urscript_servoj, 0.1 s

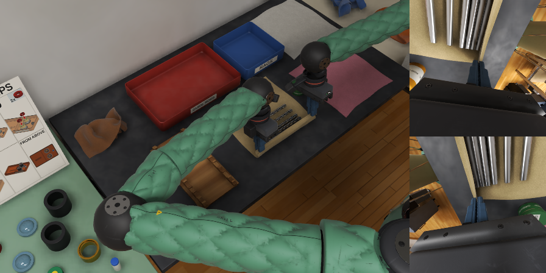R joints 83 46 -95 124 92 -87 -12, 568 -126 43, -21 0 -98, 98 0 -21, 2. L joints 83 43 -94 123 92 -87 -10, 570 101 44, -20 0 -98, -98 0 20, 2. Torso joints 667. Base. Camera 106 683 1091, 46 -37 -81, -62 -78 0
servoj([1.4526, 0.8024, -1.6557, 2.1693, 1.6002, -1.5167, -0.2059]) # right
rq_move(250) # right
servoj([1.4444, 0.7541, -1.6442, 2.1517, 1.5995, -1.5229, -0.1726]) # left
rq_move(250) # left
set_torso([0.667])
set_base([0.000, 0.000, 0.0000])

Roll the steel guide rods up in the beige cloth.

servoj([1.4539, 0.7978, -1.6477, 2.1468, 1.6277, -1.5245, -0.2256]) # right
rq_move(249) # right
servoj([1.4454, 0.7506, -1.6360, 2.1269, 1.6316, -1.5331, -0.1954]) # left
rq_move(255) # left
set_base([0.000, 0.000, 0.0001])
